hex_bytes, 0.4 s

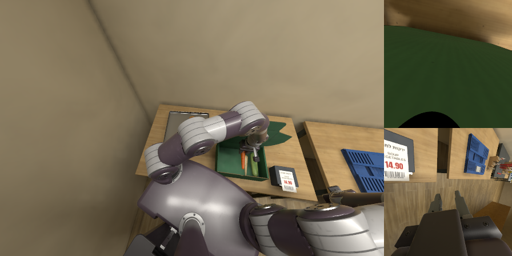R 630 631 30, 65 75 14, 73 -66 15, 34. L 320 768 283, 0 100 0, 99 0 -14, 26. Base. Camera 887, 0 86 51, 100 0 0

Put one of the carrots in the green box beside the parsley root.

800800800800800800A277FE7F5B8A800800800CEC800800800
